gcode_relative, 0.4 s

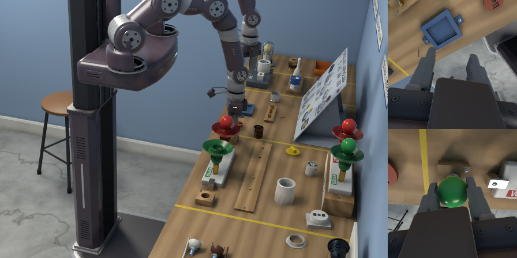R 390 42 856, 0 -1 -100, 26 -96 1, 43. L 388 281 990, 0 0 -100, -67 -74 0, 50. Base. Camera 646 -1722 1792, -20 86 -47, 97 25 5

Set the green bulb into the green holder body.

T1 G91 G1 X-0.1 Y0.0 Z21.9 A0.0 B0.0 C0.8 S40.0
